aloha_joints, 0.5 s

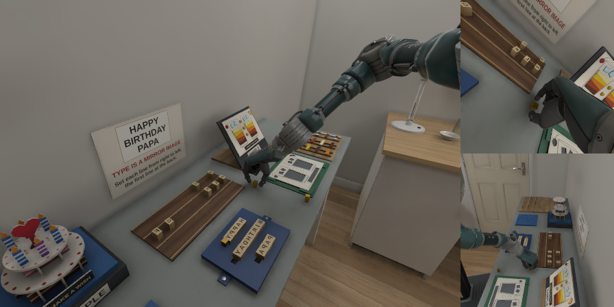R joints 62 81 -104 115 18 -43 88, 429 -351 825, 0 0 -100, 97 -23 0, 14, tips 15 26 124, 15 68 125, 6 43 74, -10 40 66, -21 39 59. Torso joints 750. Base. Camera 344 265 1284, 24 -84 -49, -96 -28 1
[1.073, 1.417, -1.810, 2.006, 0.309, -0.745, 1.536, 0.15, 0.015, 0.026, 0.124, 0.015, 0.068, 0.125, 0.006, 0.043, 0.074, -0.010, 0.040, 0.066, -0.021, 0.039, 0.059, 0.750, 0.000, 0.000, 0.000]

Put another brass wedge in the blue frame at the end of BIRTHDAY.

[1.074, 1.418, -1.809, 2.006, 0.309, -0.746, 1.536, 0.05, 0.015, 0.032, 0.124, 0.016, 0.061, 0.125, 0.006, 0.043, 0.073, -0.010, 0.040, 0.066, -0.021, 0.039, 0.059, 0.750, 0.000, 0.000, 0.000]
